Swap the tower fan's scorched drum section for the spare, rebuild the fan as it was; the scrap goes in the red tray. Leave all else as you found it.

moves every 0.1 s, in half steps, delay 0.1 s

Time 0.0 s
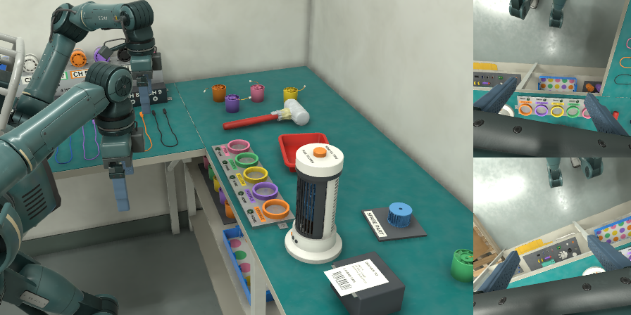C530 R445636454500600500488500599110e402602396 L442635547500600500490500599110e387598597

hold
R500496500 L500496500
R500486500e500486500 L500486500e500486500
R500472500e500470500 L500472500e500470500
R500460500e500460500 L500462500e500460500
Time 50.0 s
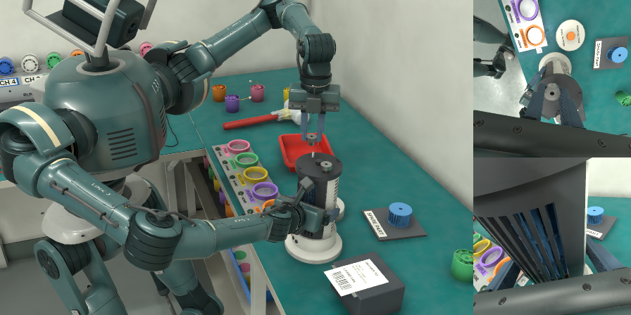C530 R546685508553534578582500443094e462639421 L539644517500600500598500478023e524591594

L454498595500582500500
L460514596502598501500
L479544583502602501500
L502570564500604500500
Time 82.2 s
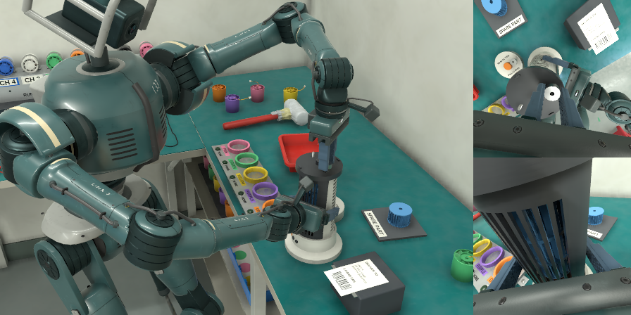C530 R546685508553534578583500444091e462639421 L547651495500600501466501406024e534592570

L500496500499394497500
L500496500499394497500
L500500500500394500500
L500500500500396500500e490480493
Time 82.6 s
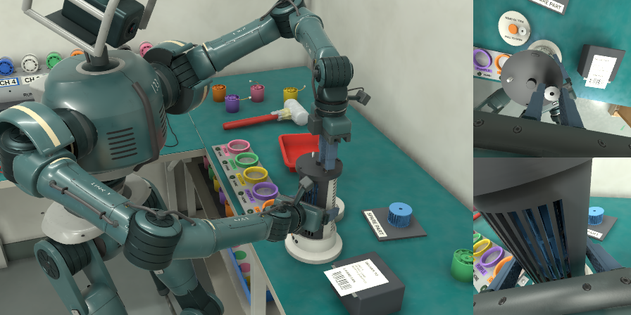C530 R546685508553534578583500444091e462639421 L547651495501600500543500410023e532588569

L500500500500394500500
L500500500500394500500
L501500498500402500500
L501500498500438500500
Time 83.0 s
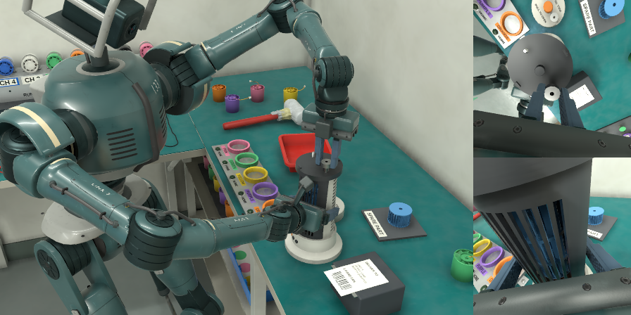C530 R546685508553534578583500444091e462639421 L547651496500600501595500467023e530584568

L500500500500478500500
hold
L500500500
R500502500500500500519
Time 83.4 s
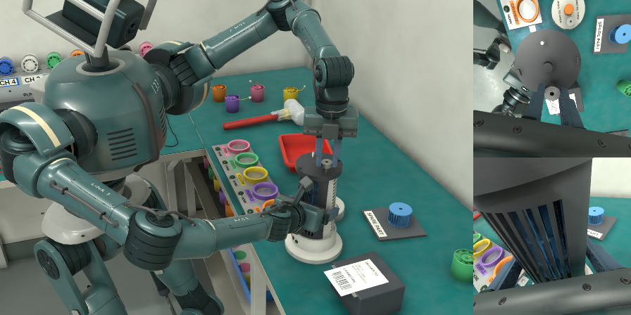C530 R546685508553534578583500444091e462639421 L547651495500600500599500485023e530584568

L500490500
R500498500 L500474500
R494496491 L502460508500502500500
R484498477 L504454522500508500500
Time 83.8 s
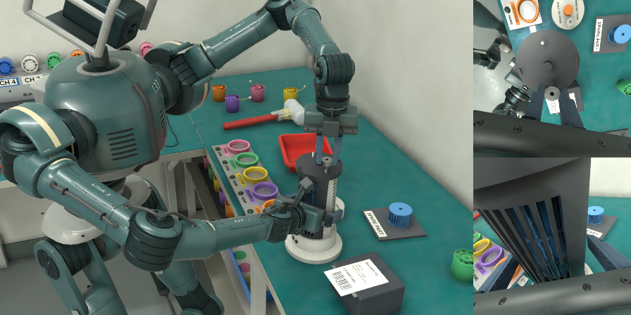C530 R546685508553534578583500444110e462639420 L547647496500600500599500485023e529582569

R477500467 L508460549500530500500e487496547
R473500462 L511472576500558500500e487512571
R471496458 L512496588500580500500e491532584
R467490453 L514524590500594500500e494548583
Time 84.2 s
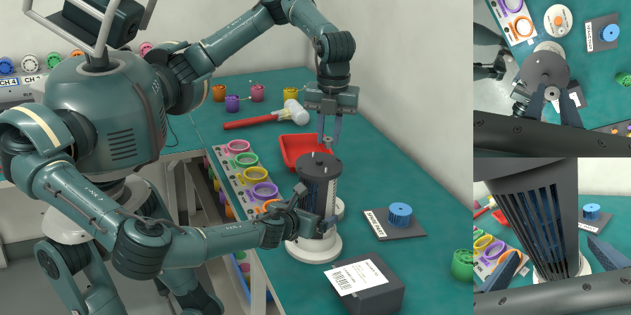C530 R541685500553534577582500443110e456639412 L549640508500600500590500456023e527585583

R463478445e461472451 L511550583500602500500e494558576
R457468439e455462449 L509566574502604501500e493562566
R461472444 L509576564502604501500e495570557
R471486458 L507580556500602500500e492570550
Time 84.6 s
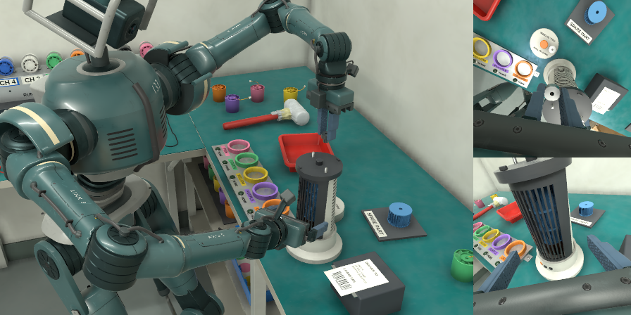C530 R532680488553534577582499443110e446632402 L551651526500600500534500406023e525599598

R483498476 L507586553500602500500e487558544
R492500490 L506588548500602500500
L505590542500602500500
L504592539500604500500
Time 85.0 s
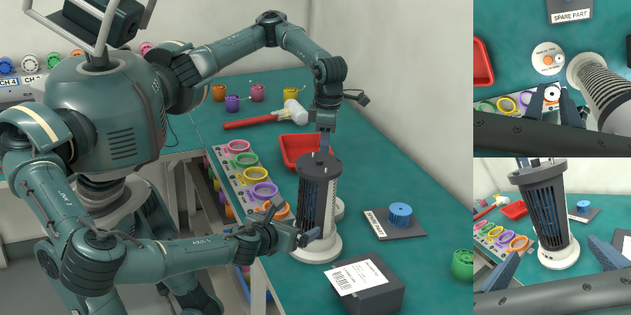C530 R529679483553534577583499444110e443632399 L553670537500600500460500409023e522611606

L504594537500602500500
L504596532500598500500e494538513
L503588527500576500500
L504576519500548500500
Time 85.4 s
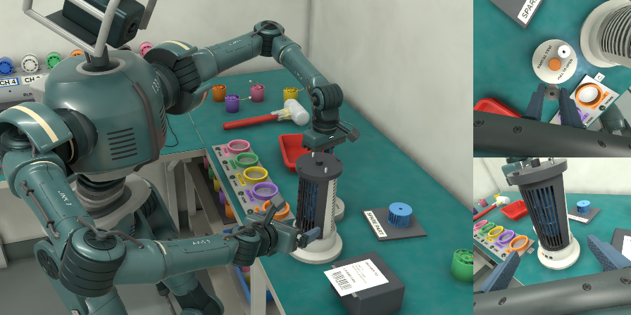C530 R529679483553534577583500444110e443632399 L554691544500600500409500459023e521618609

L502556511500524500500
L499536504
L500522500
L500518500
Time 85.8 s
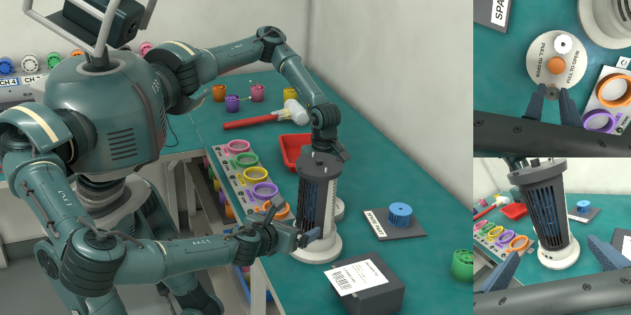C530 R529679483553534577583500444110e443632399 L554702546500600500403500475023e522620608

L500520500
L500520500
L500512500
L500506500
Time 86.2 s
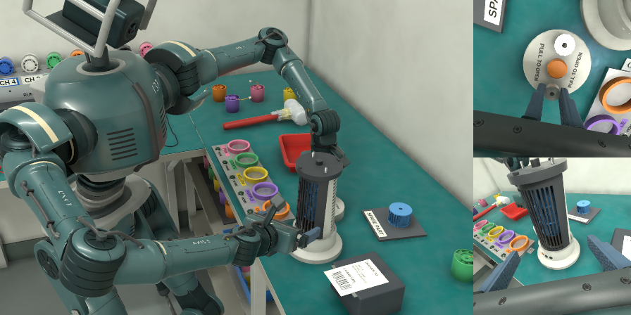C530 R529679483553534577583500444110e443632399 L554706546500600500403500474024e522620607

hold
hold
L500506500500500500510
hold
hold
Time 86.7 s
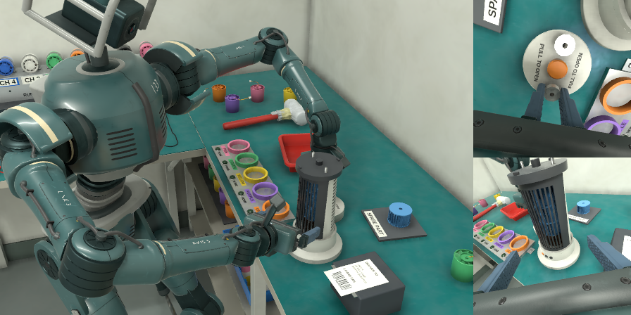C530 R529679483553534577583500444110e443632399 L554707546500600500403500474032e523620607

L500498500
L500494500500500500497
L500478500
L499460497
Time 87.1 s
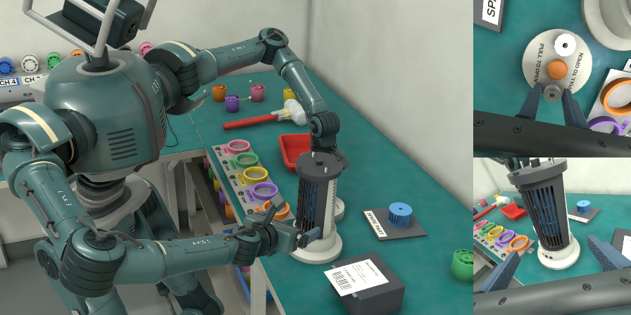C530 R529679483553534577583500444110e443632399 L554706546500600500403500474030e522620608

L498438492
L497424483
L494410474
L493402468
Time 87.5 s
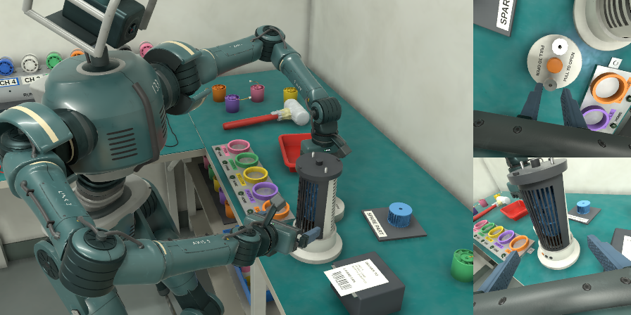C530 R529679483553534577583500444110e443632399 L554691543500600500403500474030e521618609

L492402465
L492402463
L491404457
L490406454
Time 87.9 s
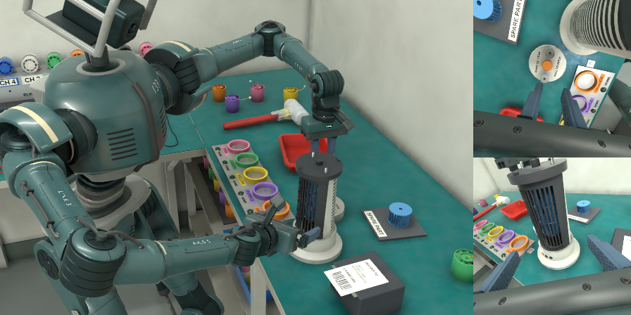C530 R529679483553534577583500444110e443632399 L552669536501600500403501474030e524613605

L489410449
L489412442500498500500
L486422432e523448443
L482436424
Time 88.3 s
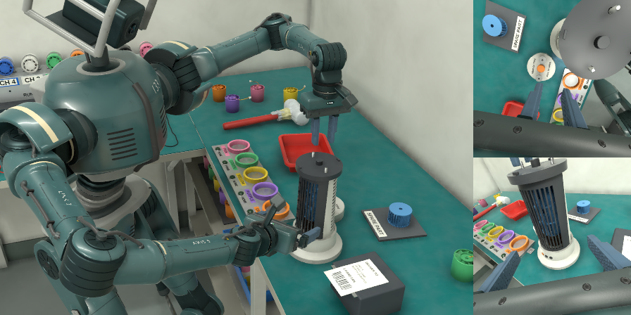C530 R529679483553534577583500444110e443632399 L549650524501600500404501474030e529603594

L481466419
L482496420
L487518442
L492526465
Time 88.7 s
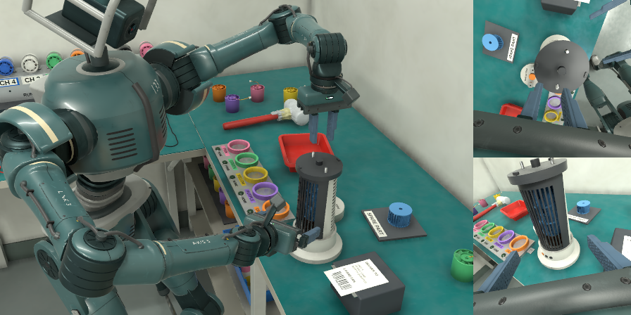C530 R529679483553534577583500444110e443632399 L545644507500600501404500474030e533598580

L497518486
hold
hold
L500502500
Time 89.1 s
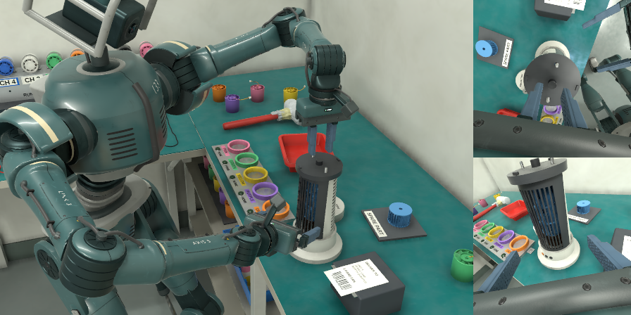C530 R529679483553534577583500444110e443632399 L544648504500600500404500474030e534598579

L502512501
L501522503
L501526503
L500524500
